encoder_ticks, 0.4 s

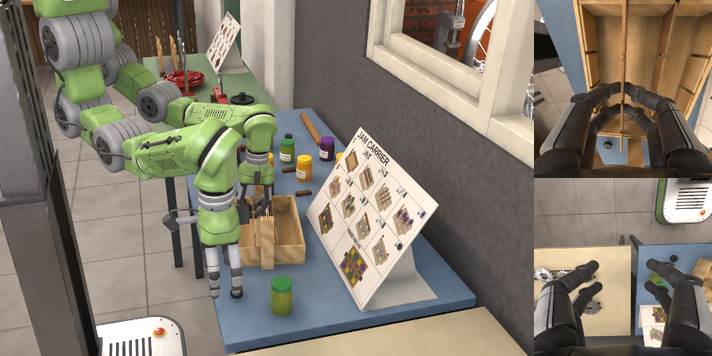R joints 60 -12 83 44 116 152 -34, 296 -569 240, 0 0 -100, 0 100 0, 66, tips 18 -41 147, 18 41 147, -18 41 147, -18 -41 147. L joints -41 18 32 47 140 124 -11, 443 -141 89, -9 0 -100, 98 -16 -8, 0, tips 18 5 145, 18 -7 146, -18 -7 146, -18 5 146. Torso joints 798. Base. Camera 209 -1306 841, 20 85 -48, 97 -23 -1
2731,1909,2992,2548,3372,3783,1663,66,18,-41,147,18,41,147,-18,41,147,-18,-41,147,1577,2250,2409,2582,3638,3463,1927,0,18,5,145,18,-7,146,-18,-7,146,-18,5,146,798,0,0,2048

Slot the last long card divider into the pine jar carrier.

2731,1909,2991,2547,3372,3782,1663,66,18,-41,147,18,41,147,-18,41,147,-18,-41,147,1577,2264,2371,2574,3666,3414,1954,0,18,-18,131,18,29,120,-18,31,118,-18,-31,121,798,0,0,2048
